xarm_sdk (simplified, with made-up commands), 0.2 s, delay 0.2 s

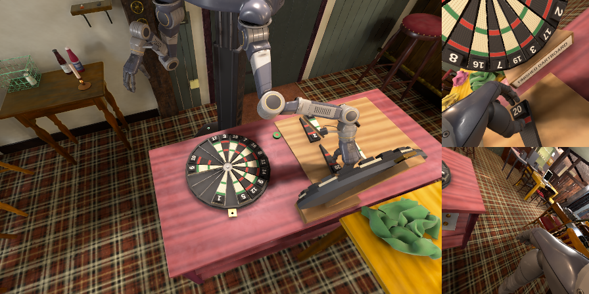R 335 -266 184, 0 0 -100, 100 0 0, 96, tips 15 -12 123, 21 106 124, 4 106 125, -13 107 122, -28 104 102. L 243 728 42, 0 -1 -100, -71 -70 0, 37, tips 15 -21 124, 23 -72 126, 6 -73 126, -10 -40 66, -21 -39 59. Base. Camera 904 545 887, -49 -31 -82, -50 87 -3
right.set_servo_cartesian([335.2, -265.7, 184.0, -179.9, 0.0, 89.9])
right.set_gripper_position(850)
right.move_thumb(14.9, -12.0, 123.1)
right.move_index(21.1, 105.6, 124.2)
right.move_middle(3.9, 106.3, 125.3)
right.move_ring(-12.5, 106.7, 121.6)
right.move_little(-28.2, 104.4, 102.2)
left.set_servo_cartesian([242.6, 727.8, 41.7, 179.8, -0.2, -45.3])
left.set_gripper_position(326)
left.move_thumb(14.7, -20.7, 124.4)
left.move_index(23.3, -72.3, 125.7)
left.move_middle(6.4, -72.6, 125.7)
left.move_ring(-9.8, -40.2, 66.1)
left.move_little(-21.2, -38.5, 59.1)
base.move(0.0, 0.0, 0.0)

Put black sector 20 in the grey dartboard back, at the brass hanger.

right.set_servo_cartesian([335.0, -265.7, 184.1, -179.9, 0.0, 89.9])
left.set_servo_cartesian([242.8, 727.7, 41.4, 179.9, -0.2, -45.2])
left.set_gripper_position(226)
left.move_thumb(14.7, -25.7, 124.4)
left.move_index(23.4, -66.3, 125.7)
left.move_middle(6.4, -66.6, 125.7)
left.move_ring(-9.8, -40.2, 65.7)
left.move_little(-20.6, -38.6, 58.8)
